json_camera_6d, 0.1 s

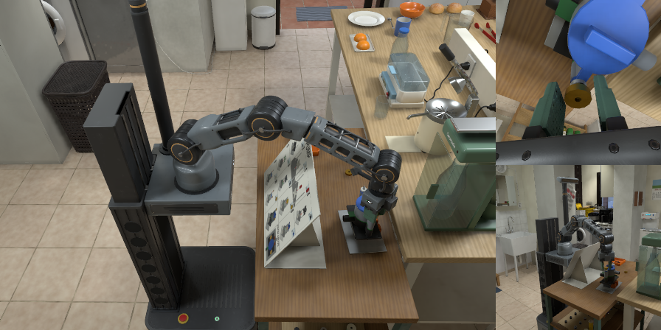R 375 141 1166, 5 73 69, 75 -48 46, 35. Base. Camera 1964, -4 -73 -69
{"arm": {"position": [0.375, 0.141, 1.166], "rotation": [-0.662, -0.490, 0.567, 0.748, -0.482, 0.456], "gripper": 0.035}, "base": [0.000, 0.000, 0.000]}

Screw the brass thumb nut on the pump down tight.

{"arm": {"position": [0.375, 0.141, 1.166], "rotation": [-0.660, -0.491, 0.568, 0.749, -0.481, 0.455], "gripper": 0.019}, "base": [0.000, 0.000, 0.001]}
